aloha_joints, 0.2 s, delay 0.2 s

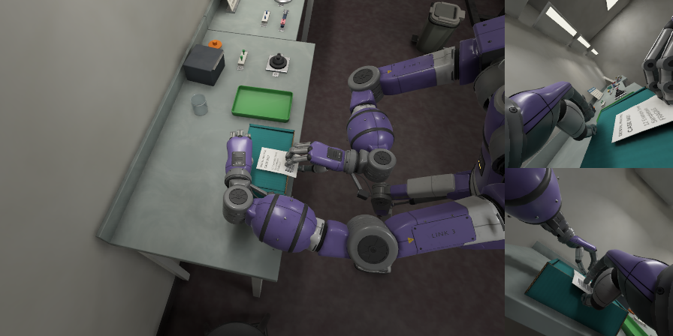R joints 91 8 -92 110 -25 -104 87, 527 90 70, 72 -2 -70, 69 -3 72, 20, tips 14 31 124, 21 65 126, 3 66 126, -12 64 122. L joints 97 24 -48 43 130 -68 -84, 672 69 93, 15 -66 -74, -16 72 -67, 14, tips 15 -33 124, 21 -61 126, 4 -62 125, -12 -62 122. Torso joints 341. Base. Camera 551 501 765, 11 -48 -87, -98 -21 -1
[1.686, 0.424, -0.844, 0.756, 2.274, -1.191, -1.462, 0.14, 0.015, -0.033, 0.124, 0.021, -0.061, 0.126, 0.004, -0.062, 0.125, -0.012, -0.062, 0.122, 1.593, 0.132, -1.606, 1.918, -0.435, -1.815, 1.523, 0.20, 0.014, 0.031, 0.124, 0.021, 0.065, 0.126, 0.003, 0.066, 0.126, -0.012, 0.064, 0.122, 0.341, 0.000, 0.000, 0.000]

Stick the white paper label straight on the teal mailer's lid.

[1.696, 0.403, -0.844, 0.699, 2.271, -1.210, -1.492, 0.32, 0.008, -0.015, 0.126, 0.021, -0.061, 0.126, 0.004, -0.062, 0.125, -0.013, -0.062, 0.122, 1.568, 0.126, -1.632, 1.849, -0.441, -1.766, 1.565, 0.08, 0.015, 0.036, 0.122, 0.021, 0.060, 0.124, 0.004, 0.062, 0.124, -0.012, 0.065, 0.122, 0.340, 0.000, 0.000, 0.000]
